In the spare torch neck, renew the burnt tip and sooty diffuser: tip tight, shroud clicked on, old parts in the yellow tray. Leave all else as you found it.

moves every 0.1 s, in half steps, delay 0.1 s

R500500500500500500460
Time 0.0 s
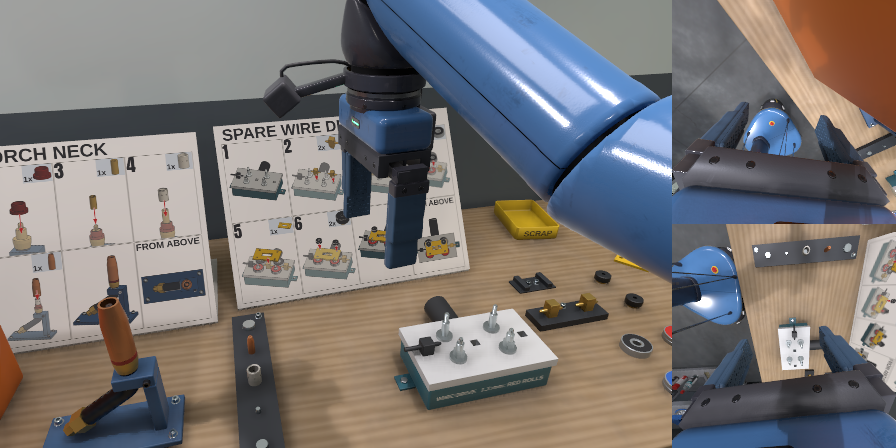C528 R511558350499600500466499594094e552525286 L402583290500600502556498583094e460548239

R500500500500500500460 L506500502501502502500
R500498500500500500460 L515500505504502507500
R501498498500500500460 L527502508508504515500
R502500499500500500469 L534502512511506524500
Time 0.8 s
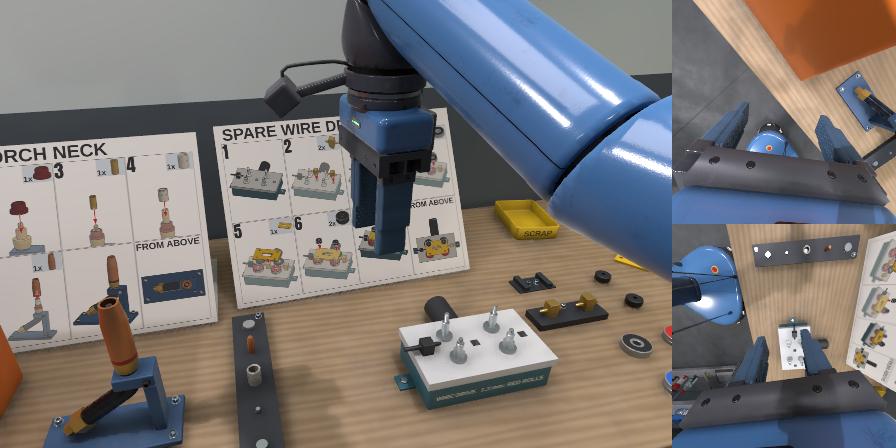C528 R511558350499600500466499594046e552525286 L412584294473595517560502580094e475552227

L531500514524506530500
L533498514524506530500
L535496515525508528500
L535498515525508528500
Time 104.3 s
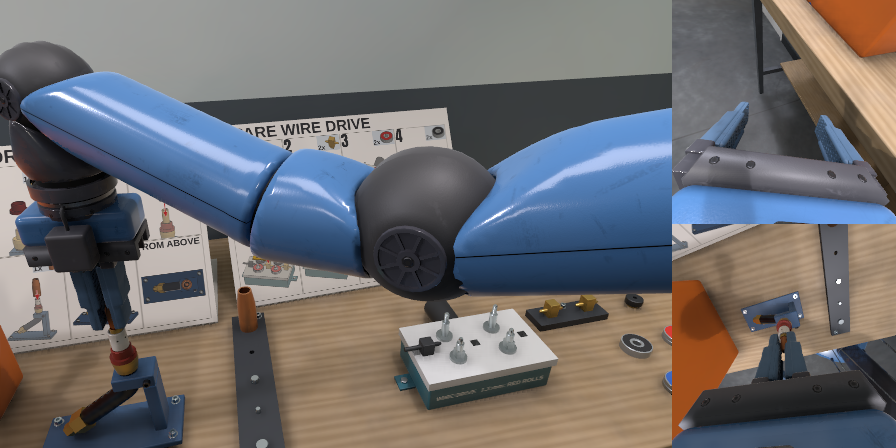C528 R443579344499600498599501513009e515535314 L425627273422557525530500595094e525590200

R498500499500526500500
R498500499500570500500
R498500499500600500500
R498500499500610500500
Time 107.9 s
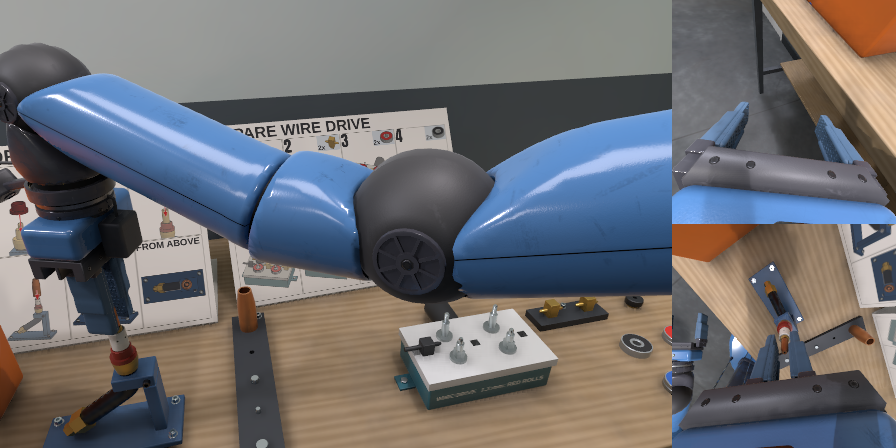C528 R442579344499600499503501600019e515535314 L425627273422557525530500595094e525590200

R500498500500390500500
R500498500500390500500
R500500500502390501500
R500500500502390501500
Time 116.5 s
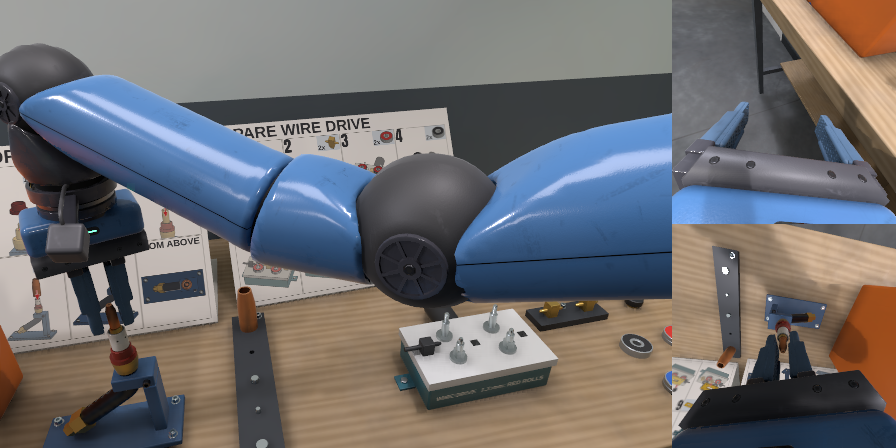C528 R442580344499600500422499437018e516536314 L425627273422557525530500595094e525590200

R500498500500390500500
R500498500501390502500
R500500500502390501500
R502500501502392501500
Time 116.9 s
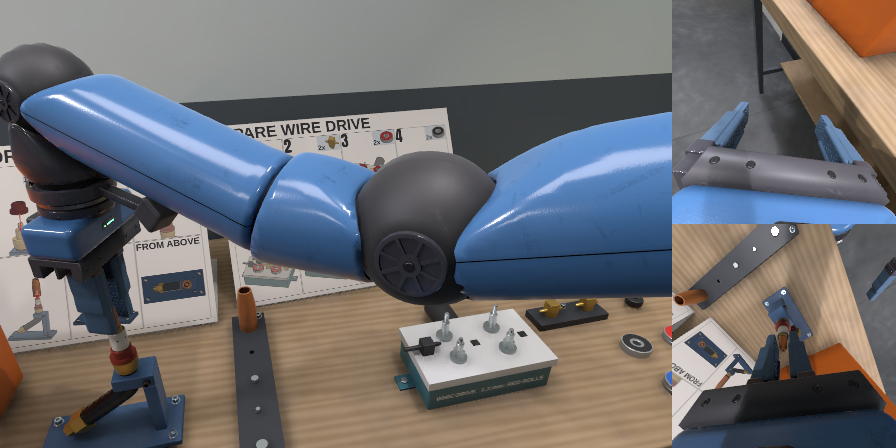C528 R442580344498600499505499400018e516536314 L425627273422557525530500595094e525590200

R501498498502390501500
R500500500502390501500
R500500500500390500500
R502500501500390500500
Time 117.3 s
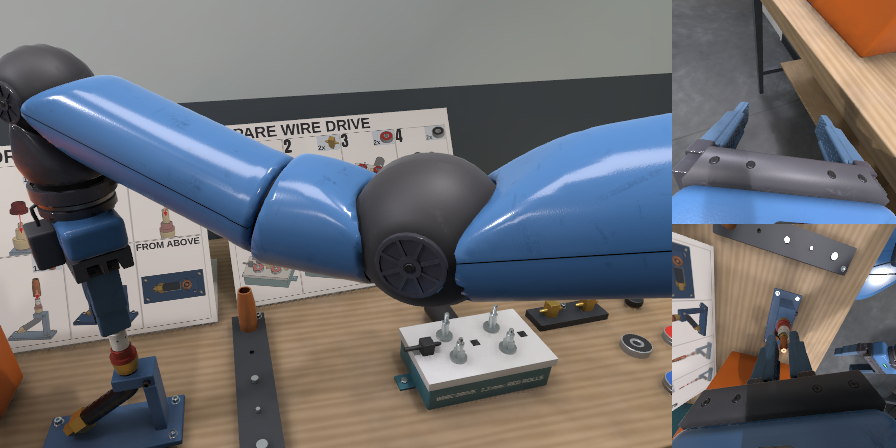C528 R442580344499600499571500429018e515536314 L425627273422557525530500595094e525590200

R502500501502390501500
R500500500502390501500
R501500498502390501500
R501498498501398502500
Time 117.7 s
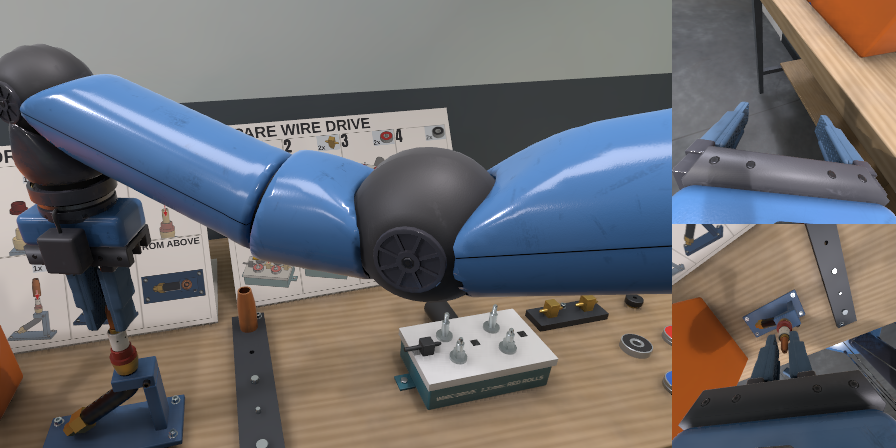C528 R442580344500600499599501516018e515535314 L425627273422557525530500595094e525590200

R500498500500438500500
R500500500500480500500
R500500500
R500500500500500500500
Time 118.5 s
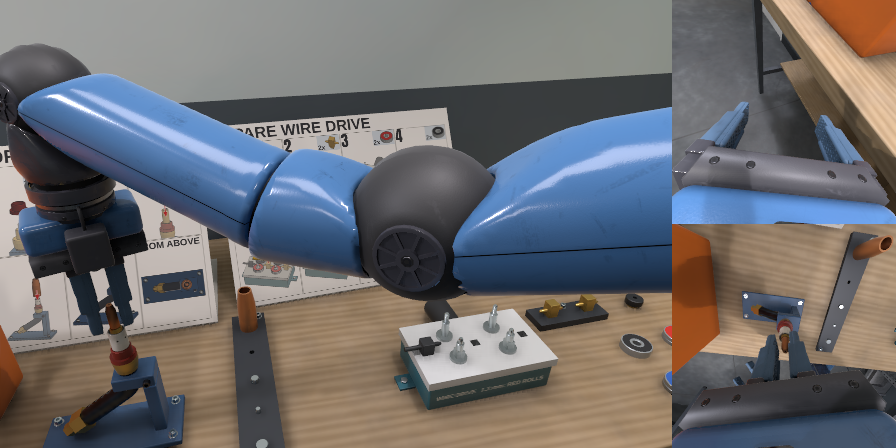C528 R442580344499600499586501551018e515535314 L425627273422557525530500595094e525590200

hold
hold
hold
hold
R499500498500508500500
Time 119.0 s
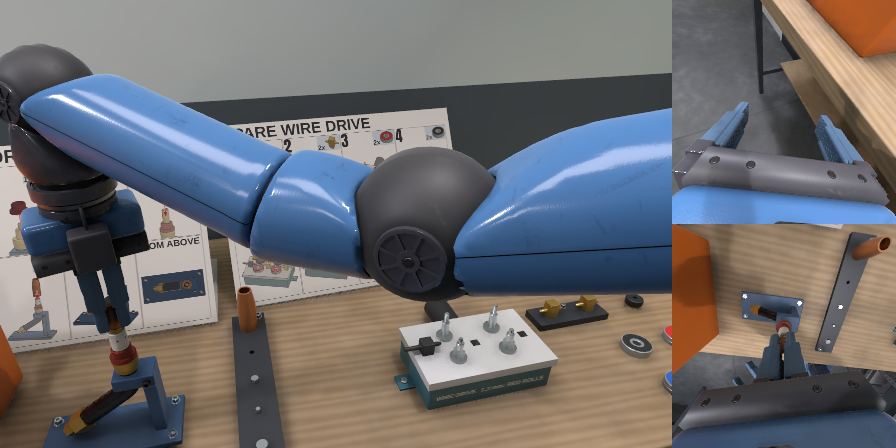C528 R443580344500600499586501551009e515535314 L425627273422557525530500595094e525590200

R499500498500546500500
R499500498498588499500
R499500498498606501500
R499500498498610499500
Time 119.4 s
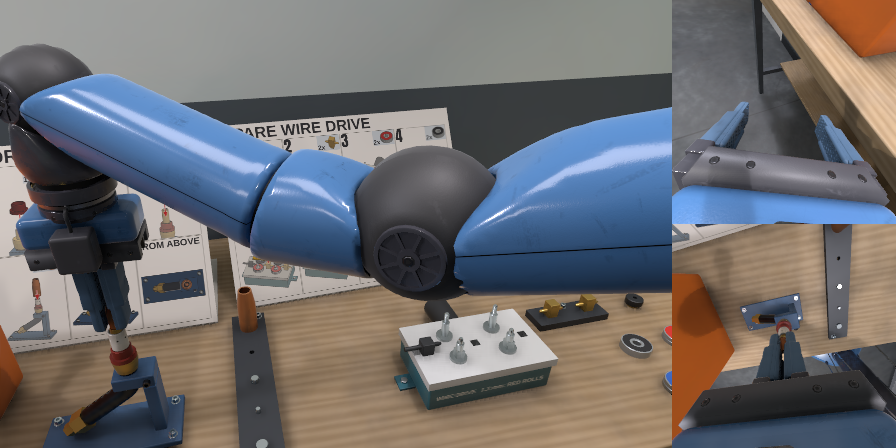C528 R443580344499600499600501499009e515536314 L425627273422557525530500595094e525590200

R499500498498610499500
R499500498498610499500
R498500499498612501500
R498500499498612501500
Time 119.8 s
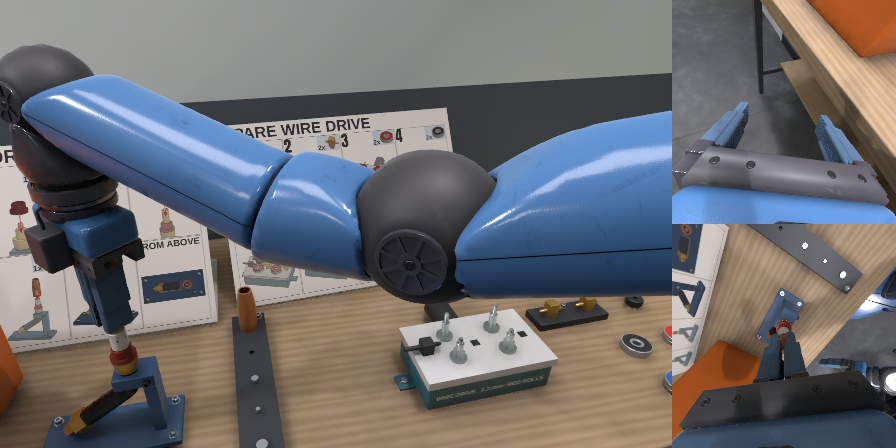C528 R443580344499600499574500433009e515536314 L425627273422557525530500595094e525590200

R498500499498610499500
R496500499498610499500
R496500499499610502500
R498500499499610502500
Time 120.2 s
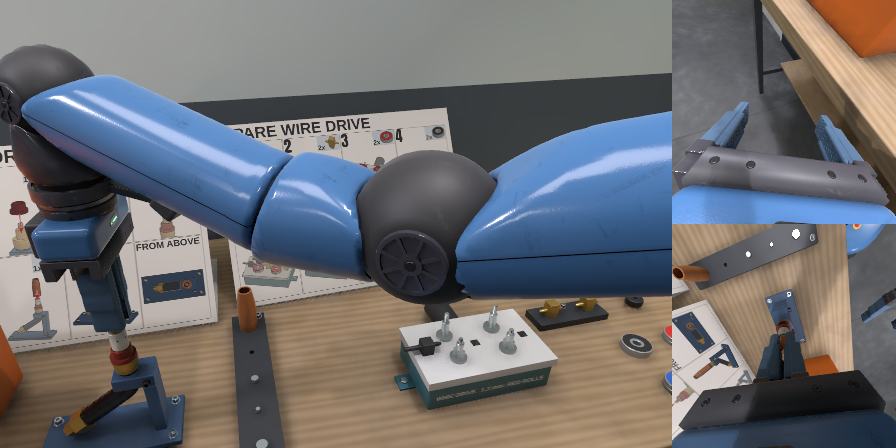C528 R443580344499600500489500401009e516536314 L425627273422557525530500595094e525590200

R498500499498610501500
R498500499498610501500
R498500499498610499500
R498500499498610499500
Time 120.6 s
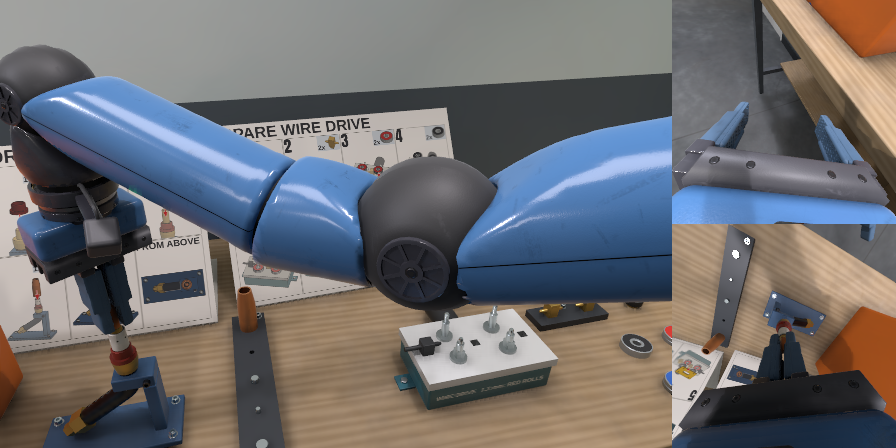C528 R443580344499600500425499434009e516537314 L425627273422557525530500595094e525590200

R498500499498610501500
R498500499498610501500
R498500499498610501500
R498500499500610500500
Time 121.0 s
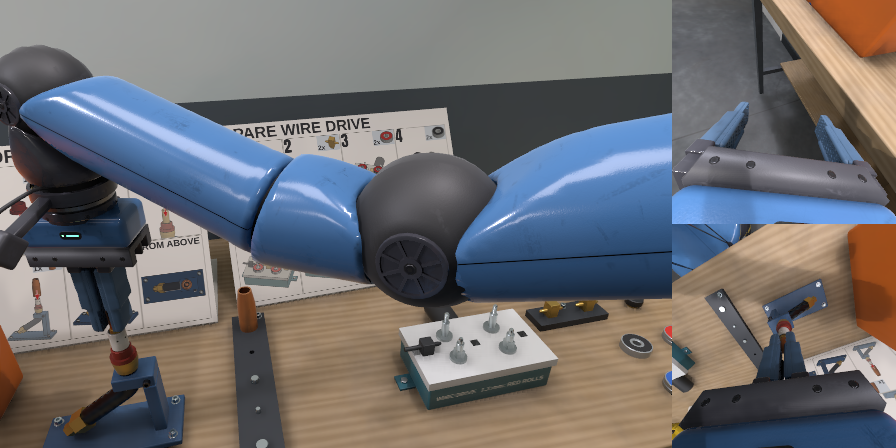C528 R443580344499600500401499511009e515536314 L425627273422557525530500595094e525590200

R498500499500610500500
R498500499499610502500
R500500500499610502500
R499500502498612499500
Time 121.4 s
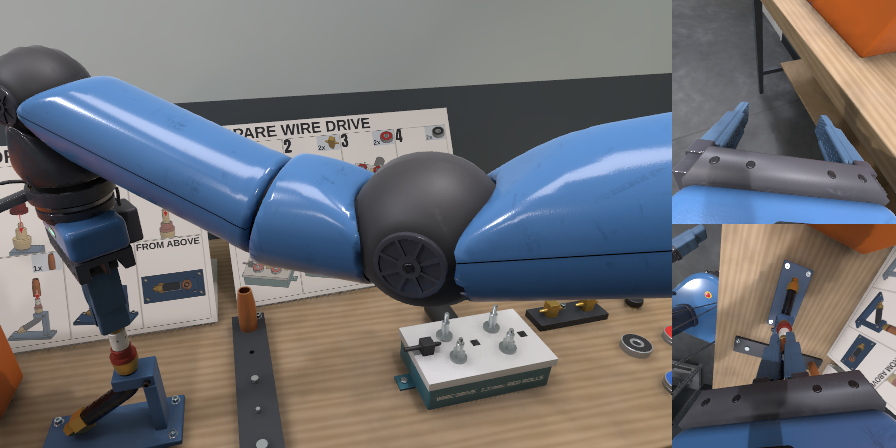C528 R442580344499600500450499586009e515536314 L425627273422557525530500595094e525590200

R500500500498610499500
R502500501500602500500
R502500499500564500500
R501500498498524499500
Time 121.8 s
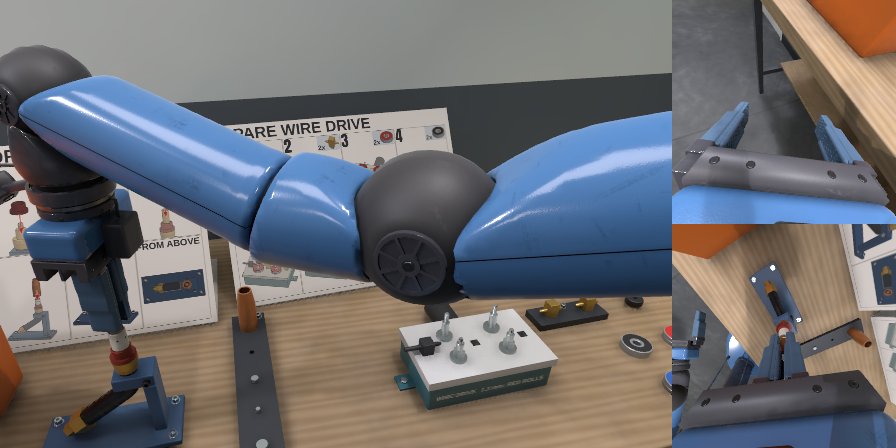C528 R442580344499600500513500599009e515536314 L425627273422557525530500595094e525590200

hold
hold
R501500498500500500537
hold
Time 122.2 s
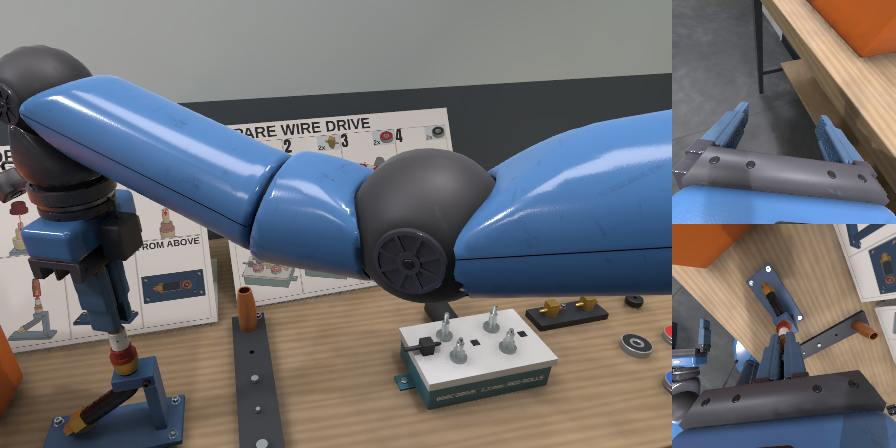C528 R442580344499600500518500598009e515536314 L425627273422557525530500595094e525590200

hold
hold
hold
hold
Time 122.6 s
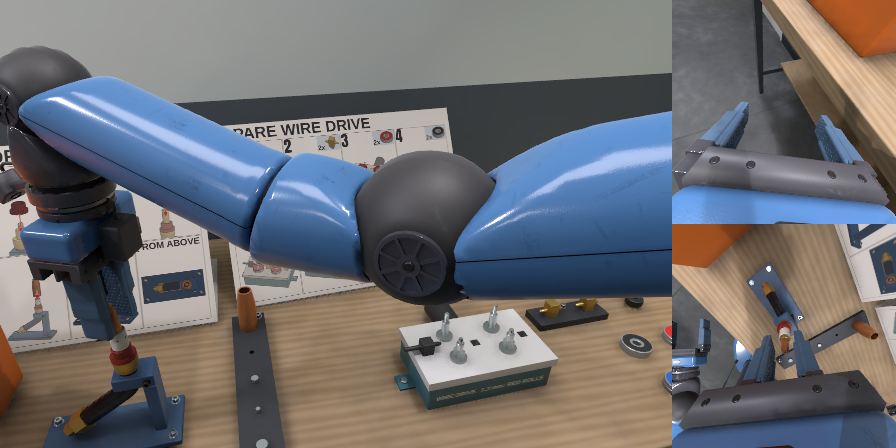C528 R442580343499600499518501598036e515536314 L425627273422557525530500595094e525590200

hold
hold
R499496502
R500484500
R502470501
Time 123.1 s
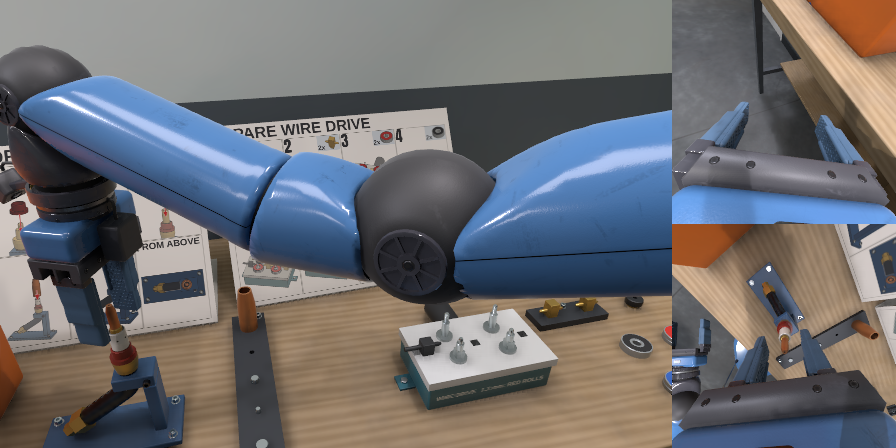C528 R442580344499600499518501598046e515535314 L425627273422557525530500595094e525590200

R508452502501500504500
R510440507503502511500
R516456511506504516500
R523478515506504521500
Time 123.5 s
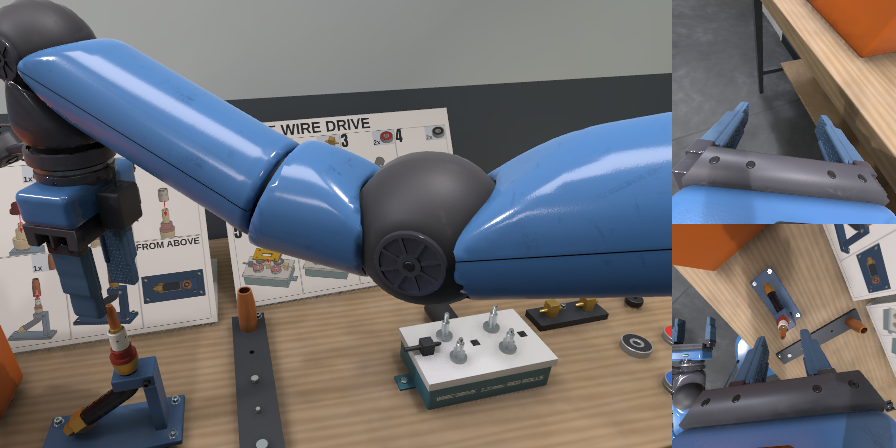C528 R444569345493600501519500598046e517539315 L425627273422557525530500595094e525590200

R537496522507506525500
R552506530508510530500
R566522539505512525500
R573536543502514520500
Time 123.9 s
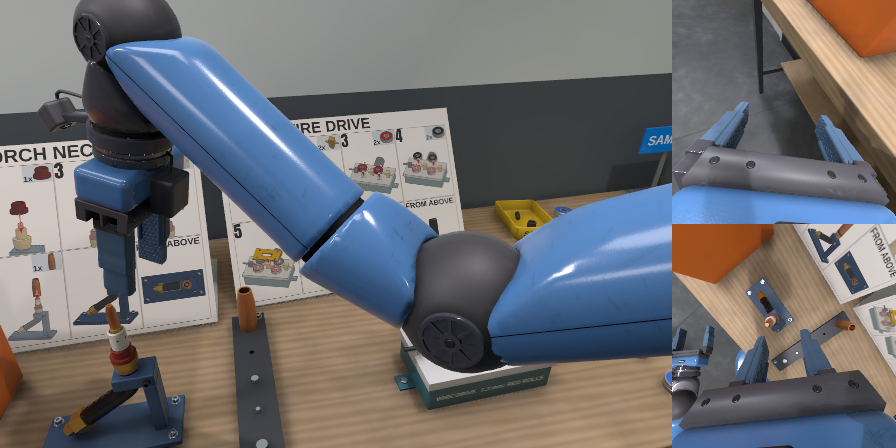C528 R451568349476597507524499597046e526554315 L425627273422557525530500595094e525590200

R565542542505512525500
R553540539508512530500
R547540537510512530500
R545542537512512531500
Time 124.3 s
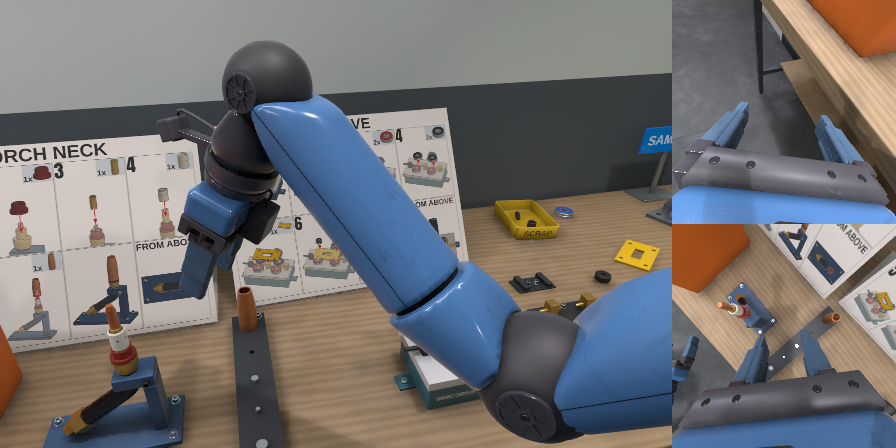C528 R465576358459590514533500594046e542571315 L425627273422557525530500595094e525590200

R543546538514512531500
R542548542514512531500
R539554545514512531500
R532558547515512532500
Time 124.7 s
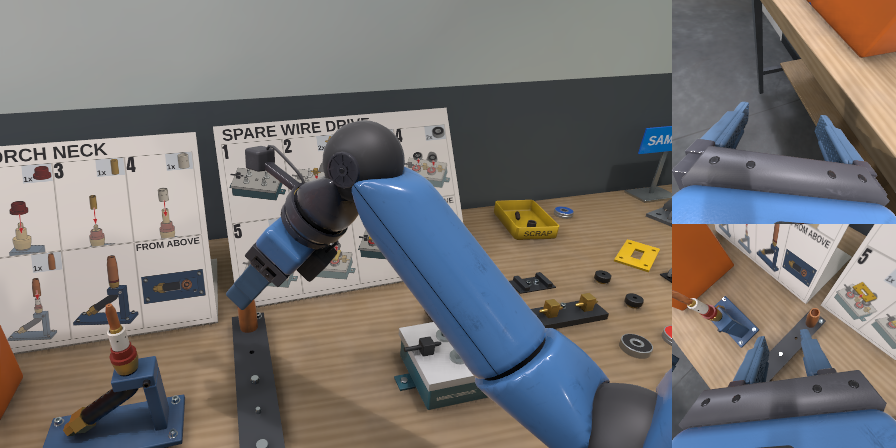C528 R475586367441576527542500591046e561585308 L425627273422557525530500595094e525590200

R519560549515510527500
R503558547512508522500
R490546534508506515500
R485530521505502510500
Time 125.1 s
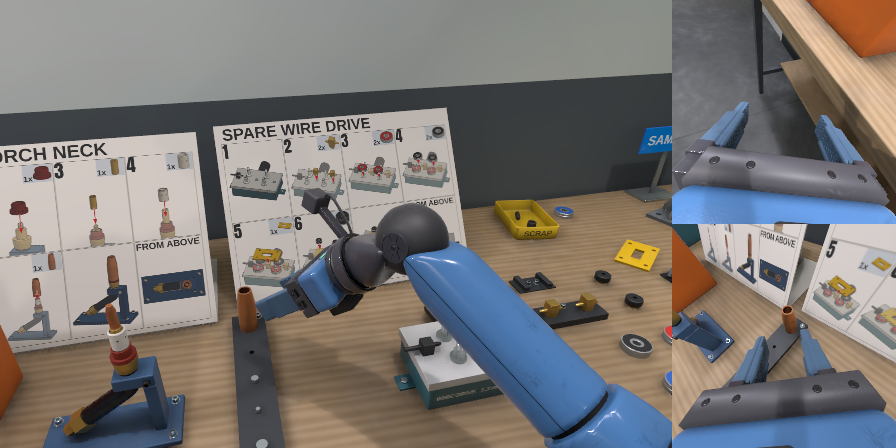C528 R479598377430560539548500587046e574591301 L425626273422557525530500595094e525590200

R484516510
R489508507501500502500
R493502502
hold
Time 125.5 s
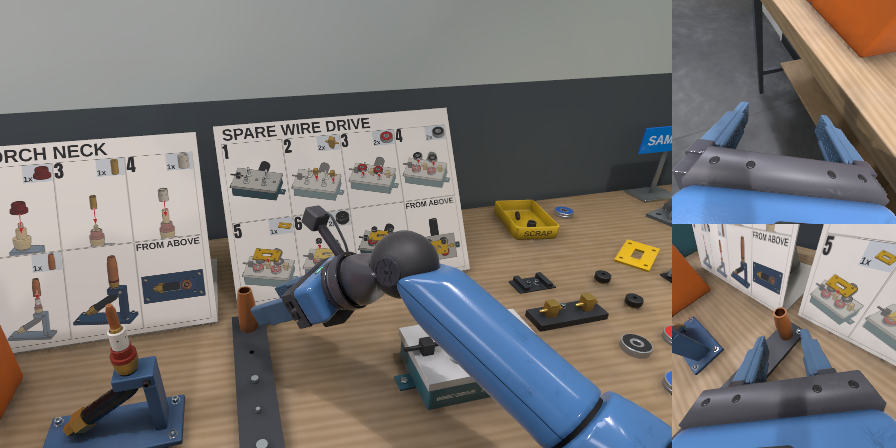C528 R477603380427555541549500587046e574591302 L425627273422557525530500595094e525590200

R500500500
hold
R498502501
R490508505
R480514511
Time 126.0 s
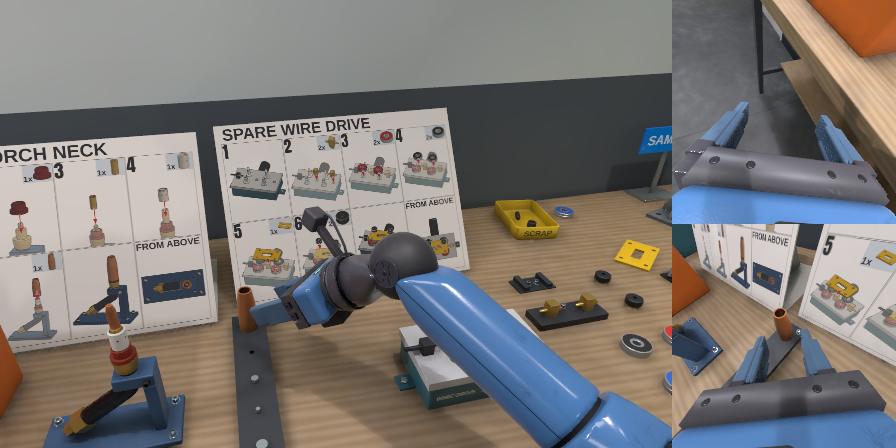C528 R476603381427555541549500587046e574591302 L425627273422557525530500595094e525590200

R468520515502500501500
R463526520
R465526519
R473520515
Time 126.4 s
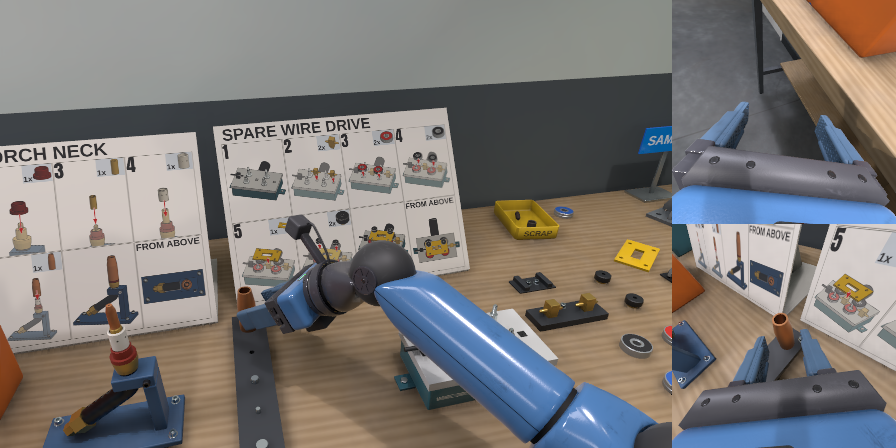C528 R470608384427555541549500587046e570589305 L425627273422557525530500595094e525590200

R483512509
R490508505
hold
hold
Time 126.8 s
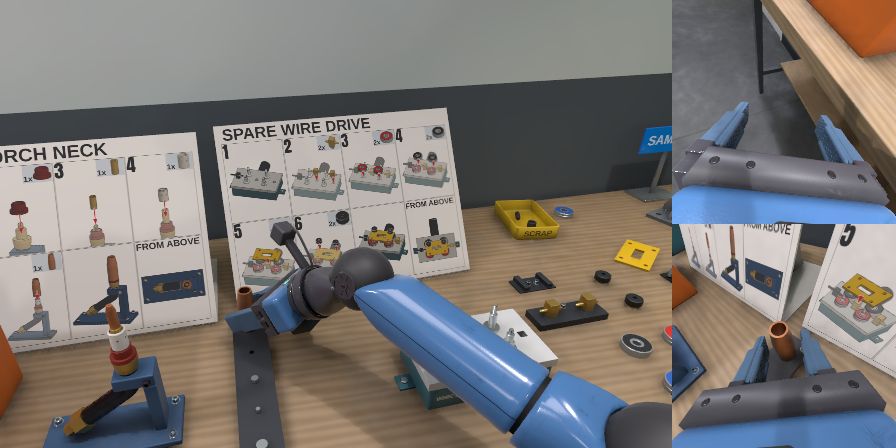C528 R465612387427555541549500587046e566587308 L425627273422557525530500595094e525590200

hold
R500500500
R500500500500500500460
R500498500500500500460
R500498500500500500460
R500500500500500500460
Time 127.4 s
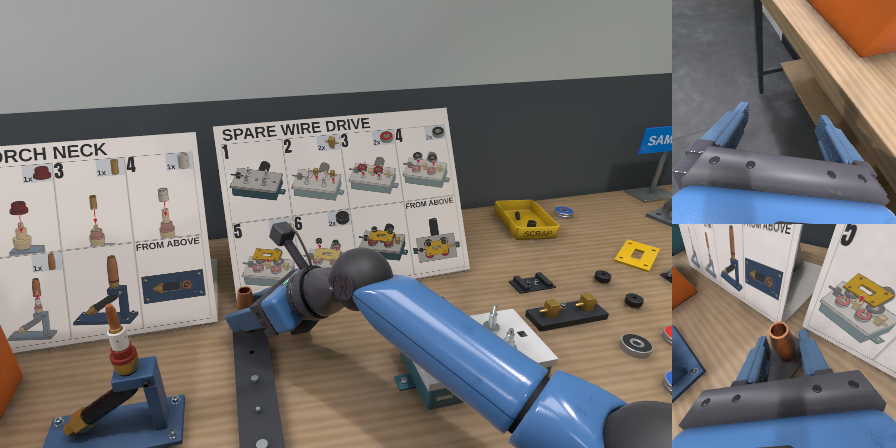C528 R465611387427555541549500587035e566587308 L425627273422557525530500595094e525590200

R500500500500500500473
hold
R500498500
R500488500
R499472498
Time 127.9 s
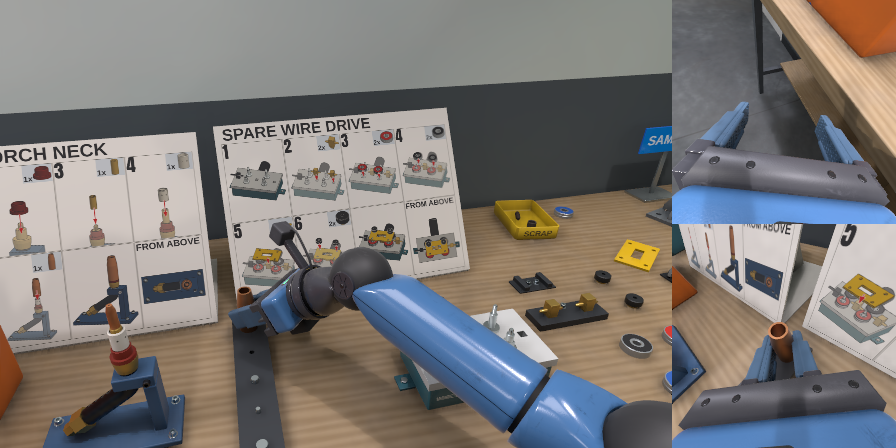C528 R465611387427555541549500587026e566587308 L425627273422557525530500595094e525590200

R495448490500498500500
R489430480500494500500
R478418462500488500500
R468414447500484500500
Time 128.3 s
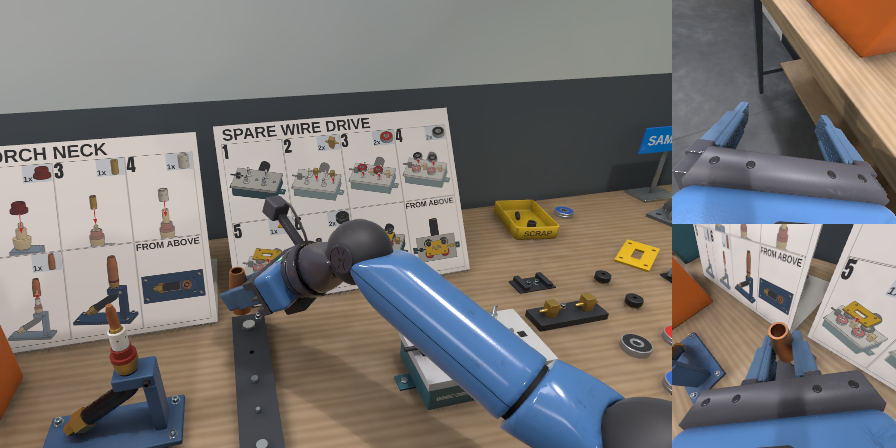C528 R463599383426555539547500588026e565587308 L425627273422557525530500595094e525590200

R464412439500482500500
R461416434500480500500
R461420430500478500500
R459424427500478500500
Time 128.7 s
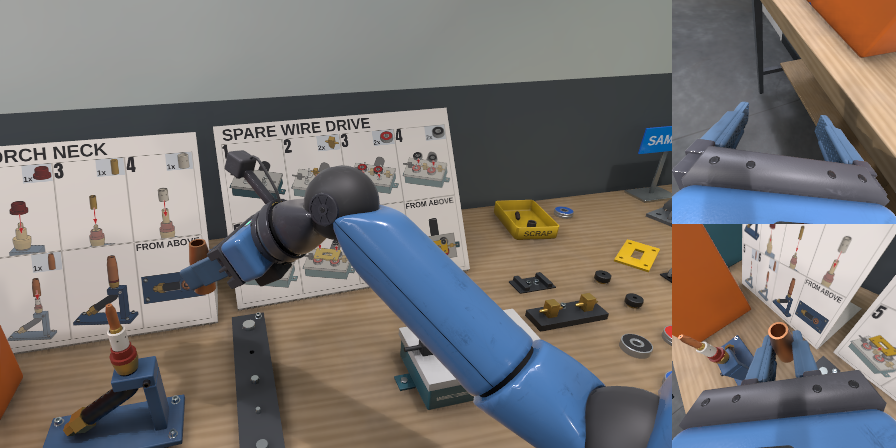C528 R455581370421555529534499594026e559584309 L425627273422557525530500595094e525590200

R458424425499478502500
R456430424500478500500
R457442427500480500500
R461456430500482500500
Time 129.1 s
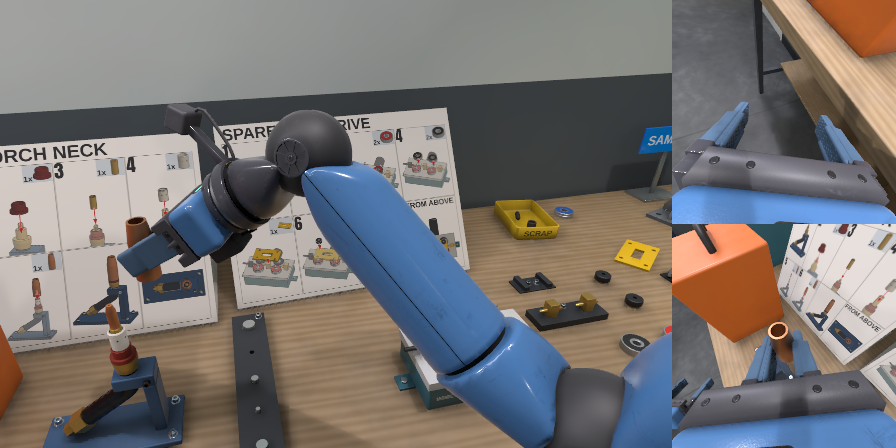C528 R444564351418555514516499599026e548578309 L425627273422557525530500595094e525590200

R473484450499486502500
R485508473499492502500
R495516490
R501512498
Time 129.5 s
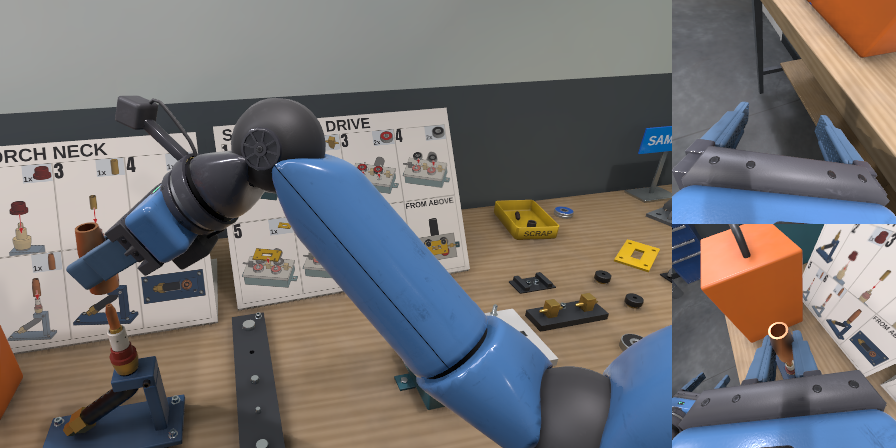C528 R440563344417554508510499600026e546577308 L425627273422557525530500595094e525590200

R502508501
hold
hold
hold
R500512500
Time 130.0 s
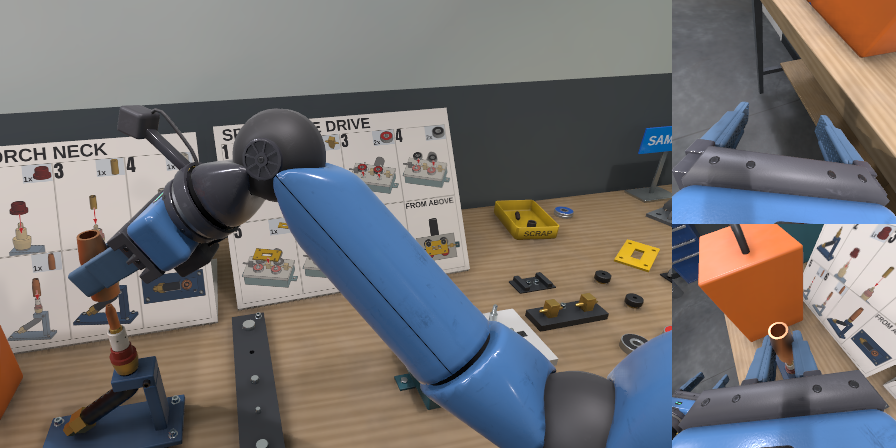C528 R440565344416554508510499600026e547578307 L425627273422557525530500595094e525590200

R501526498
R501540498
R500544500500500500500
R500546500
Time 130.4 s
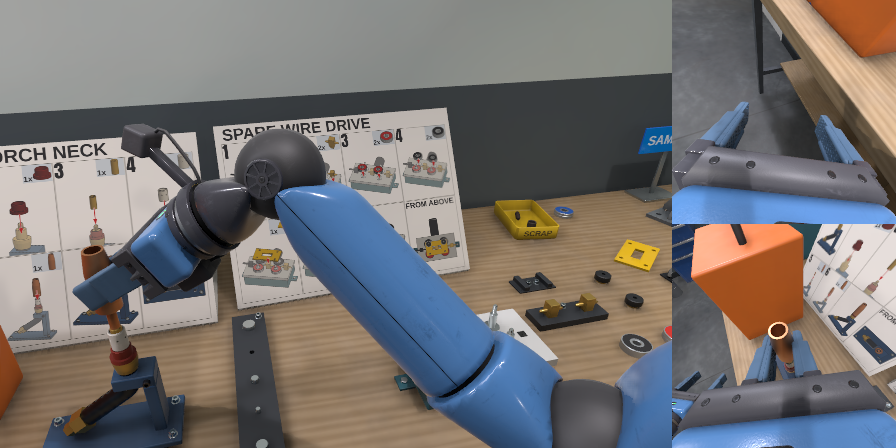C528 R440570344416554508510500600026e549580306 L425627273422557525530500595094e525590200

R500546500
R500542500
R501536498
R501524498
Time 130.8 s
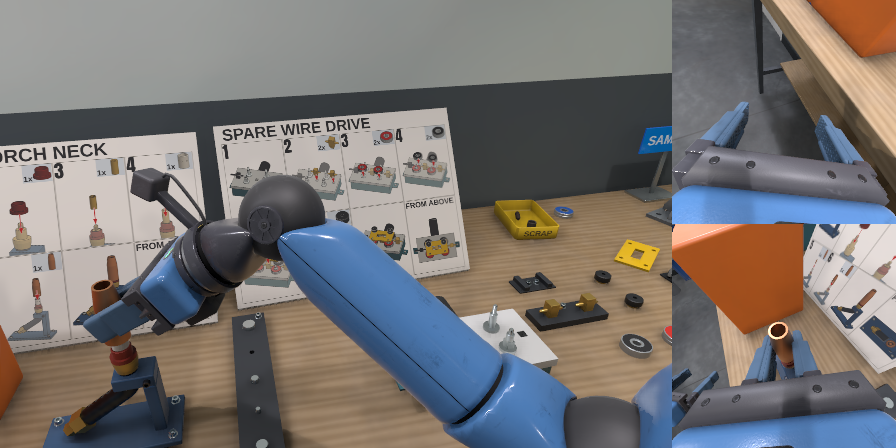C528 R440581344417555508509500600026e553583304 L425627273422557525530500595094e525590200

R502514501
R502510501
R500510500
R501510498
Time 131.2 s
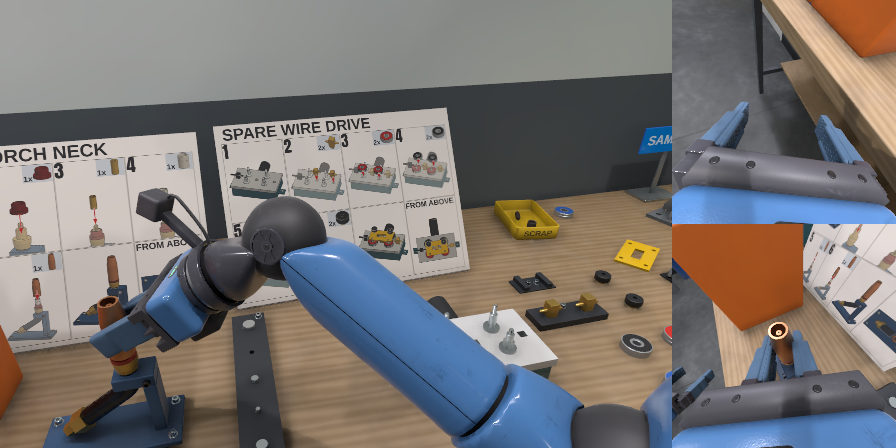C528 R440584344416554508510499600026e554583303 L425627273422557525530500595094e525590200

R500512500
R500508500
R500506500
R500502500
R500498500501500498500
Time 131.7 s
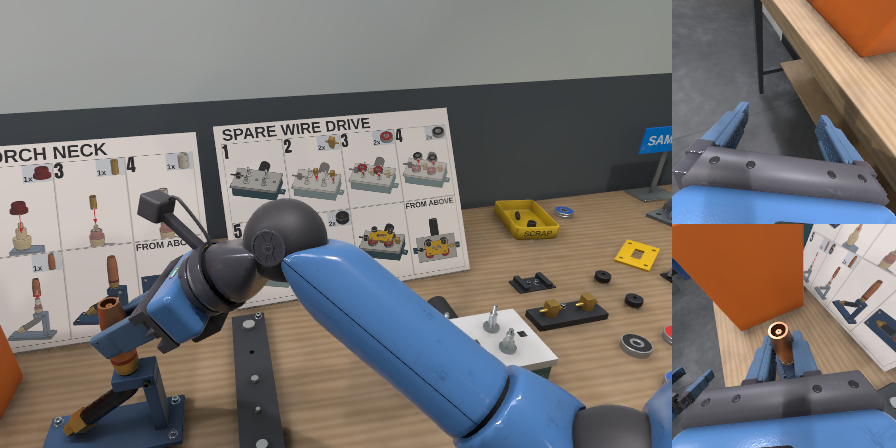C528 R440584344416554508509500600026e554583304 L425627273422557525530500595094e525590200

hold
hold
R500498500501500498520
hold
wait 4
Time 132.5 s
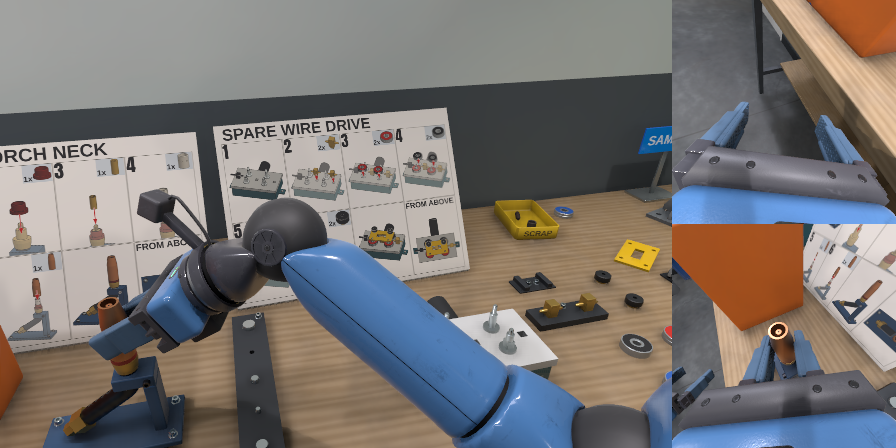C528 R440584344416554508509499600044e554583304 L425627273422557525530500595094e525590200

R502498499
R511492497
R524484497
R545470497
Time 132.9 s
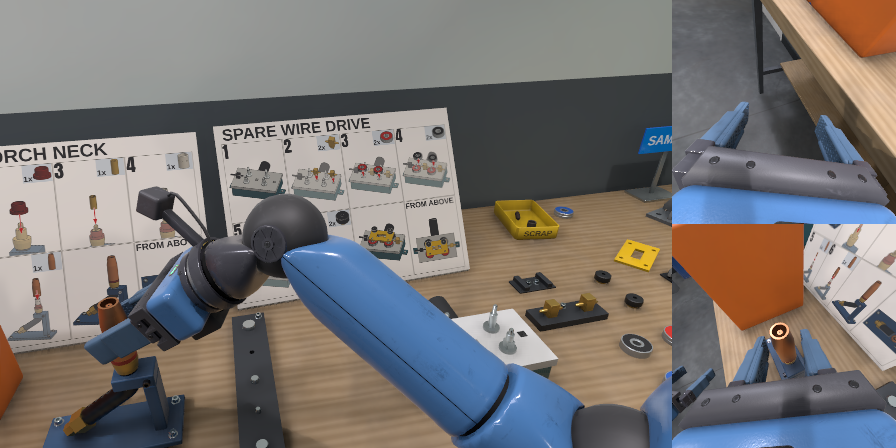C528 R441583344417555508509499600046e554583303 L425627273422557525530500595094e525590200

R564456496
R577448494
R580442493
R575444493
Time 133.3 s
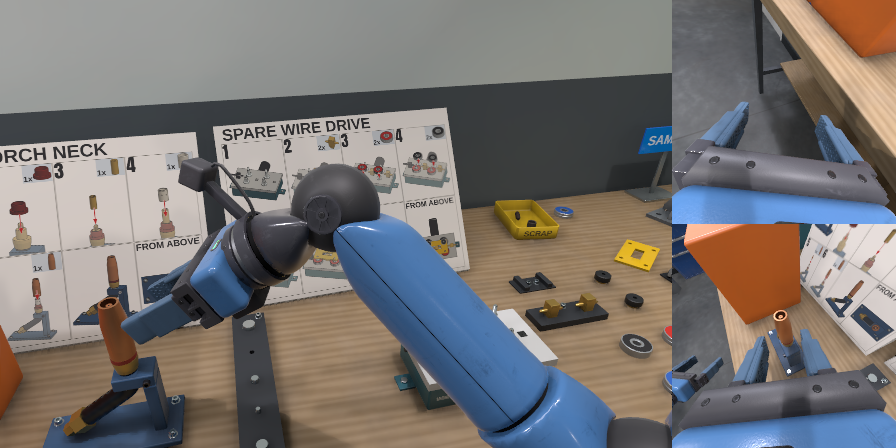C528 R454575343417555508510499600046e560586302 L425627273422557525530500595094e525590200

R566448495
R549460496
R532474497
R519484499
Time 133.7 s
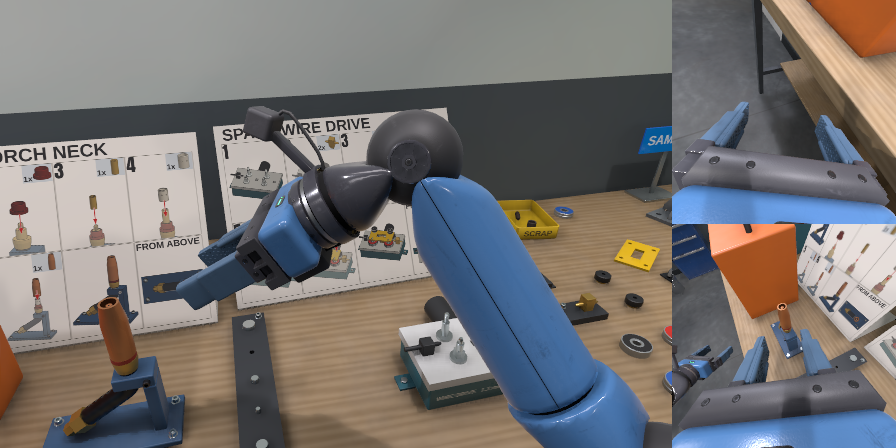C528 R468564341417555508510499600046e564588303 L425627273422557525530500595094e525590200

R513490500
R506492500
hold
hold
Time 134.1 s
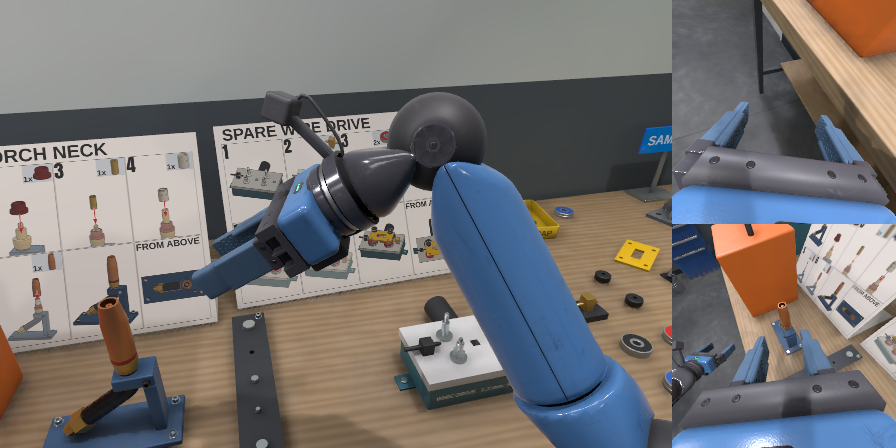C528 R472561341417555508509499600046e564588304 L425627273422557525530500595094e525590200

hold
hold
hold
hold
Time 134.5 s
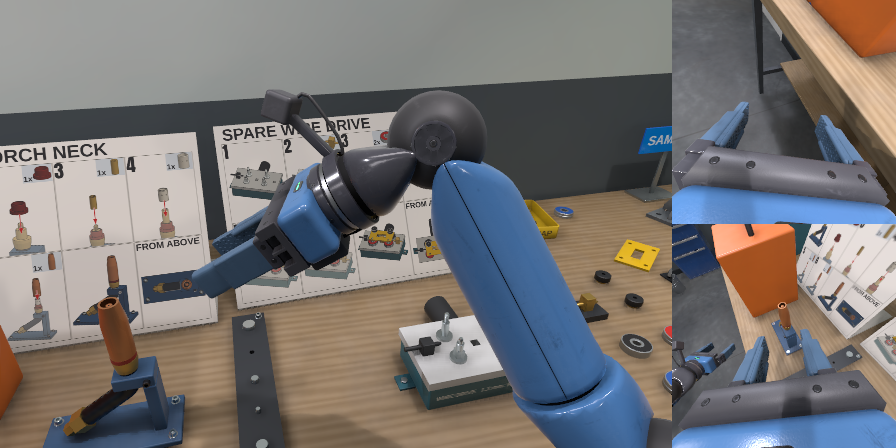C528 R471561341417555508509499600046e564587304 L425627273422557525530500595094e525590200

hold
hold
hold
hold
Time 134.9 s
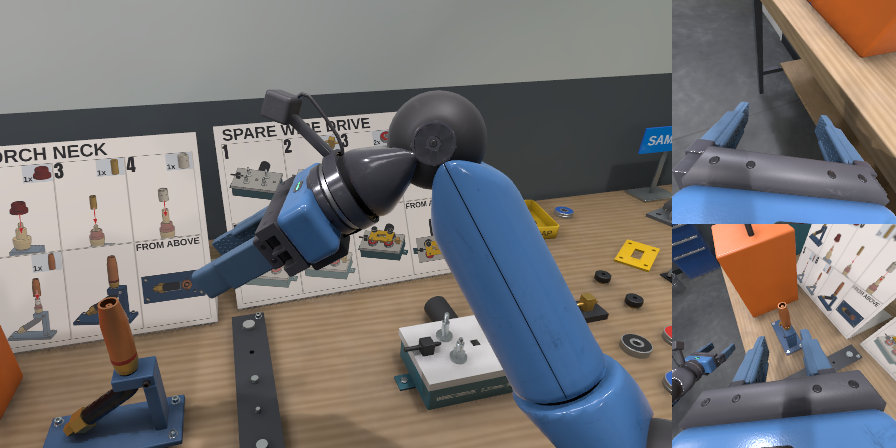C528 R471561341417555508509499600046e564587304 L425627273422557525530500595094e525590200

done
